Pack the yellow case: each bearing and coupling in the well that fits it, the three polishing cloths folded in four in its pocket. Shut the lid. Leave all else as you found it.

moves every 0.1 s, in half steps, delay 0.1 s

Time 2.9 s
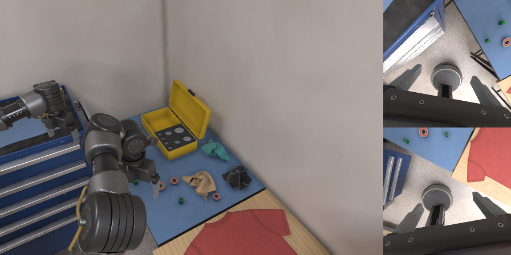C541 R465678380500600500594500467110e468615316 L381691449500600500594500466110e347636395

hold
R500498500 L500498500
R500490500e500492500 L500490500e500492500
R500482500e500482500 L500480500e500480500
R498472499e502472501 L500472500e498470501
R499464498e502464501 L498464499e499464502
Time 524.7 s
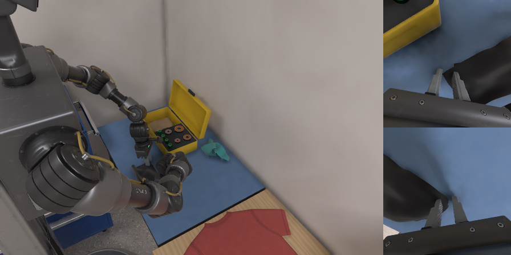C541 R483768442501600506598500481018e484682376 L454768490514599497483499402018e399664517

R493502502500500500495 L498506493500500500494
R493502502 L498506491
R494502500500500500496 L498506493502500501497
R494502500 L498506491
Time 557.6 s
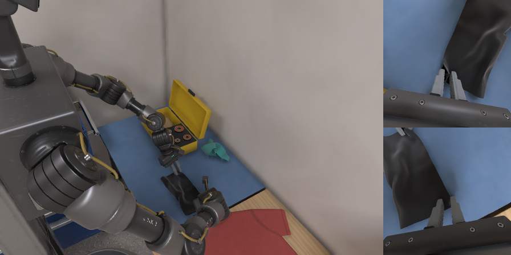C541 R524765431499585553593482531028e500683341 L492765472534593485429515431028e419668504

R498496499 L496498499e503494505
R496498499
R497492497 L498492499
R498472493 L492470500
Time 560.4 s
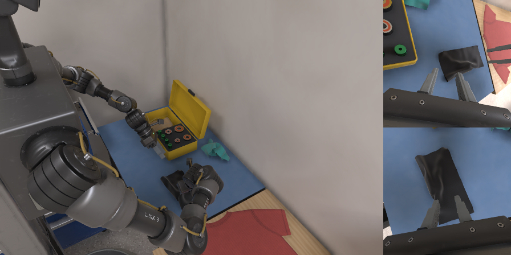C541 R503748435490591540591493540034e501682346 L474741479557577473510460409040e378666519

R478498511496498501500 L486498505474474505500
R481500509496498501503 L489500503471478507500
R480500511496498501500 L489500503468478510500
R480502511 L490500506468478510503
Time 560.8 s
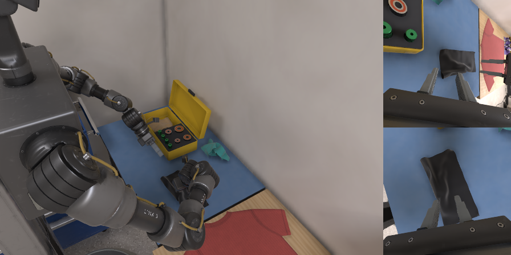C541 R500748437489592537591494542034e500682349 L471741479559574468525446420040e375666519

R480502511496498499500 L489502503470478510500
R478504511496498501500 L487502503471480509500
R480502511 L489502503471480509500
R481504509496500501500 L490504506468478510500
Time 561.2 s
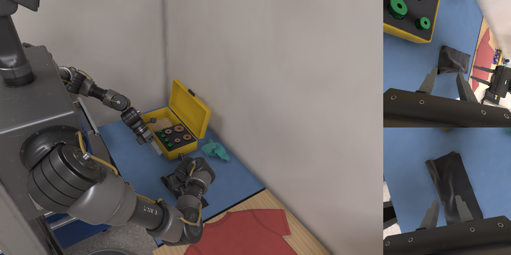C541 R495749440488593535590496543037e498682353 L469741480559570461542431441043e371667519

R480504511496500499500 L489506503468478510500e488502499
R480504513496498499500 L490504506471478509500
R480506511496498499500 L488504505471478509503
R480504511 L489504503471478509500
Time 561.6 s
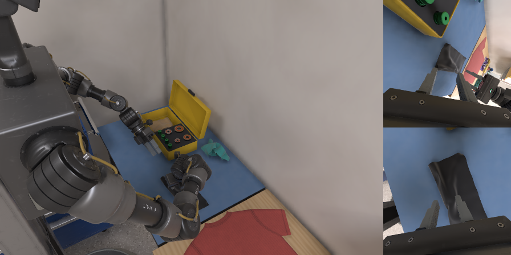C541 R492750442488594532590496544037e497682356 L467742481561566456553425461043e369667518

R480504511496500501500 L491506504470478510500
R480504511496500501503 L491504504468480510500
R482502514496498501500 L490504506469478508500
R482504512 L490506506471478509500
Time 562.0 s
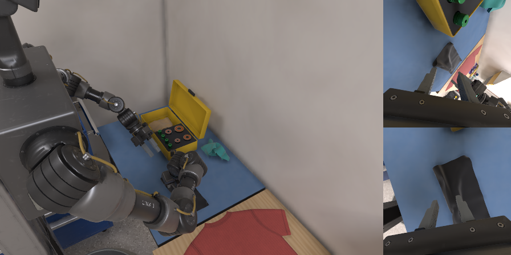C541 R487751444488595530590498544040e495682361 L465743482564560452562423487046e366669517

R480504511496498499500 L490506506471478509500
R478504511 L490504506471480509503
R482502512496500499500 L490504506470480510500
R482504512496500501500 L490504506471480509500
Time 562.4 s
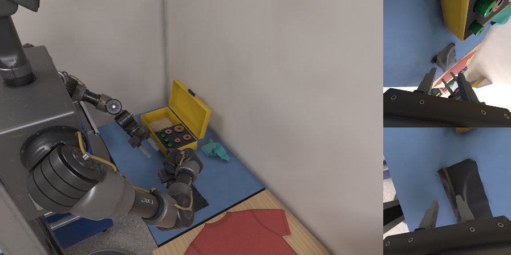C541 R483752447488596527589499545040e492682365 L462744483568553450568428516049e363671514

R485502510 L493504504473480507500
R486502506 L493504504478484506500
R488502507498498499500 L495502503482488505500
R490502506 L496502501486490505500
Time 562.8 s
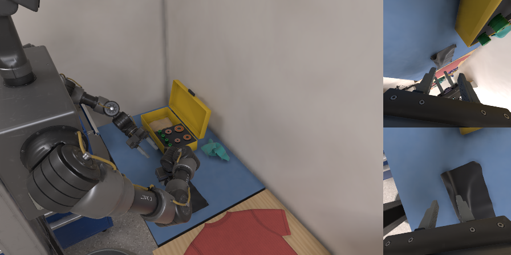C541 R480752448487596525589500546040e491682368 L461745484572548449568436535049e360673511

hold
hold
L500500500500500500500
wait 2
R496504505500500492500
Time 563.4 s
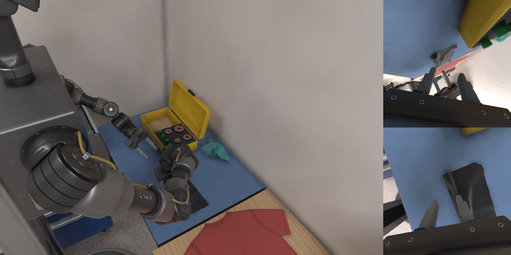C541 R479752449487596525589500546040e490682369 L461745484573547450568438539049e360674511

R494508513501498482500
R490512520504496472500
R490512522505496468500
R488514522505496468500
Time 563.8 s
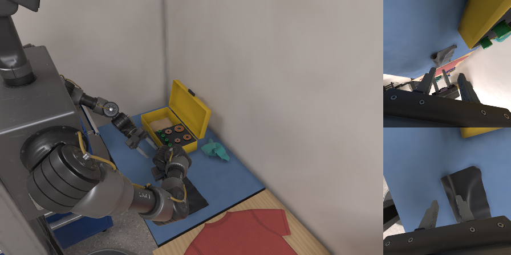C541 R478754452500597526587487547040e489683370 L461745484573547450568438539049e360674511

R490512522505496468500
R492512523505496468500
R490510522505496468500
R490512520505496468500
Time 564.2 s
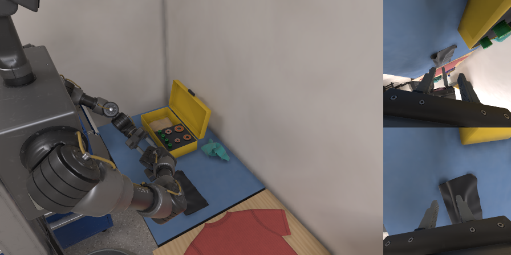C541 R476757456521593529581467549040e487682372 L461745484573547450568438539049e360674511

R493514519506496471497
R498520516504496478500
R499528512502498486500
R502530507
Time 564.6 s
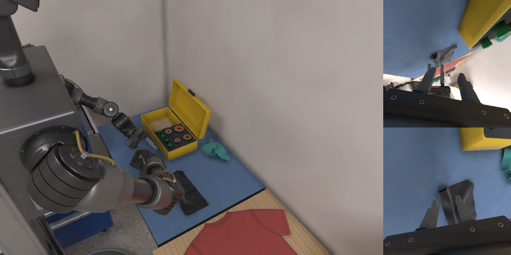C541 R475761460537587533571450550037e484680380 L461745484573547450568438539049e360674511

R505526504
R504516501
hold
hold
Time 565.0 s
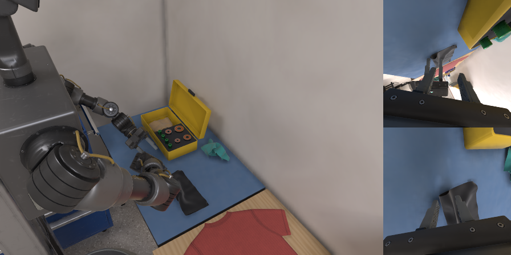C541 R476765461538586533571450549036e482680382 L461745484573547450568438539049e360674511

R500504500500498500496
R502506501500498500491
R504506501
R506508502500500500491 L502500501
hold
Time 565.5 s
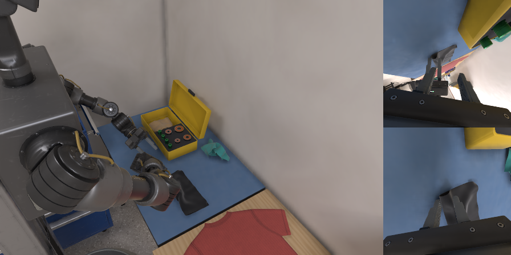C541 R476765461538586533571450550023e482679382 L461745484573547450568438539049e360674511

R502504501500500500494
hold
R500504500502500501495
hold
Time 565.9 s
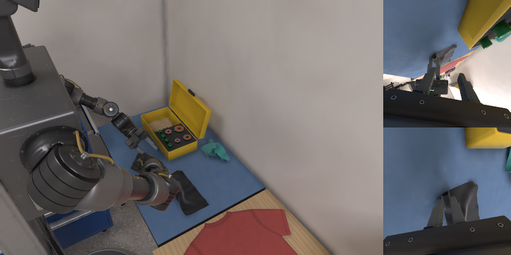C541 R476766461538586533571450550012e482679382 L461745484573547450568438539049e360674511

R498502499500500500497
R498504499
R498502499500500500497
R496502499
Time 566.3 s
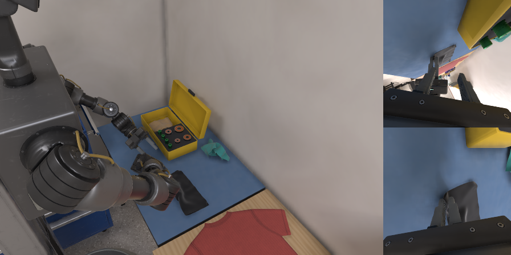C541 R476767461538586533571450550008e481680382 L461745484573547450568438539049e360674511

R497502497500500500503
hold
hold
hold
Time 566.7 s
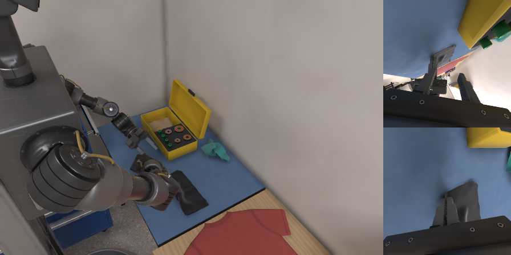C541 R476767461538586533570449550003e481680382 L461745485573547450568438539049e360674511

hold
R499502498499500502500
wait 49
R499500498
hold
hold
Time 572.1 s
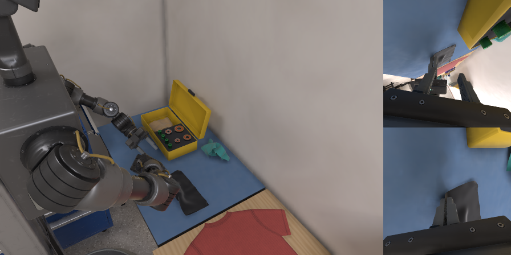C541 R476767461538586533571450550003e481680382 L461745485573547450568438539049e360674511

hold
R502488501503498503500
R506476500507496506500
R511466499508494510495
R509462498507492512500e545488473
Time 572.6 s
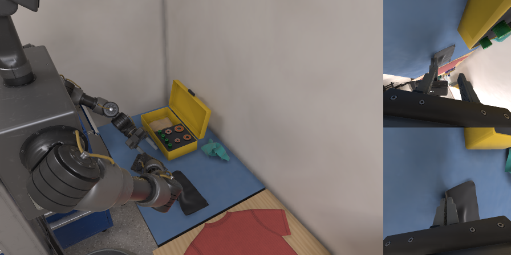C541 R476764461535587536571451550002e486679378 L461745485573547450568438539049e360674511

R509460498509492513500
R509462498511492511500
R509464496511492511500
R511464497511492511500
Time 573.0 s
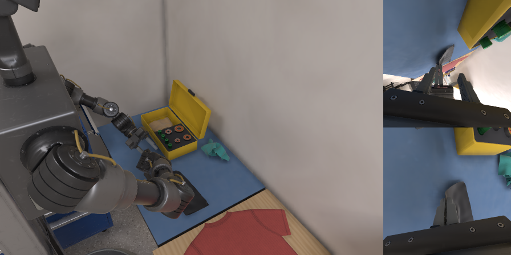C541 R478757460526587542572453551002e493678374 L461745485573547450568438539049e360674511

R511468497509492511500
R509474498508494510500
R505480497506494508500
R505484497505496505500
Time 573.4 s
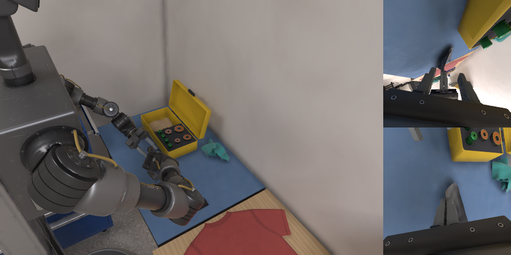C541 R480750460517585549573456551002e500676368 L461745484573547450568438539049e360674511

hold
R502496501502500501500
R500500500
hold
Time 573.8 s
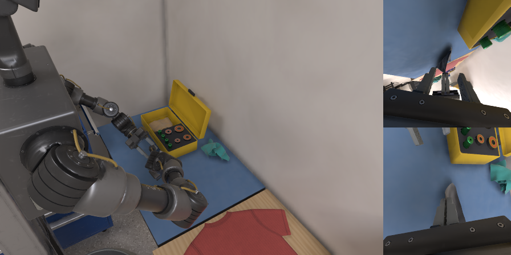C541 R481748460514584552573456552002e502675366 L461745484573547450568438539049e360674511

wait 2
L511504489501502502496
L525508478503504503489
L535512470503506505500
L538514467505508505493
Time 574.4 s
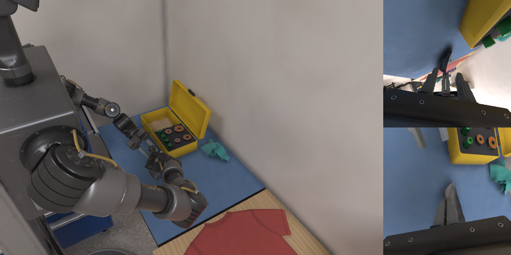C541 R481748459514584552573456552002e502675366 L463746482571548449569438538038e362675510

L541516464505508505500e552510493
L542516462505508505494
L541516464505506505500
L539520465505506505500
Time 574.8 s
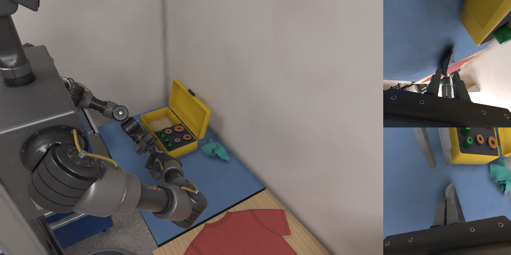C541 R481748460514584552573456552002e502675366 L472749474566553447573440531025e375678508

L536522466503504505500
L536524468
L530526473
L527522478
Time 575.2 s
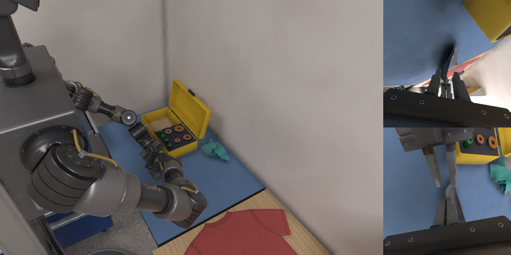C541 R481748459514584552573456552002e502675366 L479753468563555446576441529025e382681504

L519518483
L514512487
L508508492
hold
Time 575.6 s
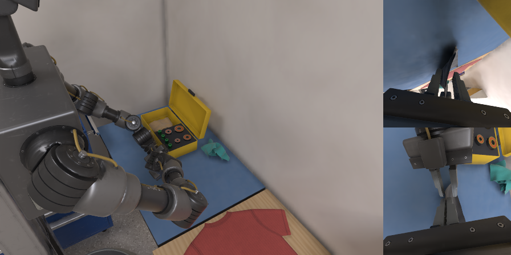C541 R481748459514584552573456552002e502675366 L484757465564555446576441529025e388683500

hold
hold
L500500500500500500493
hold
hold
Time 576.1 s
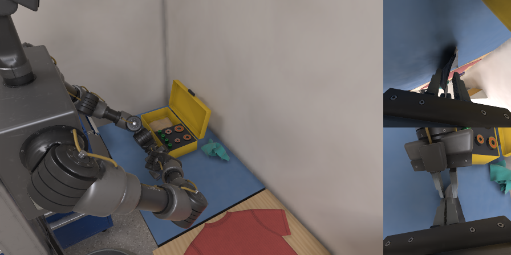C541 R481748459514584552573456552002e502675366 L484758465564555446576441529021e388683500

hold
L498498499500500500494
hold
L500500500
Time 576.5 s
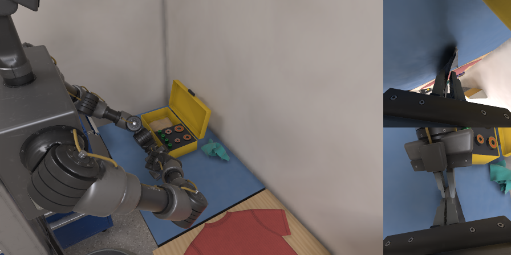C541 R481748459514584552573456552002e502675366 L484757464564555446576441529012e388683500

hold
L501500498500500500496
hold
hold
hold
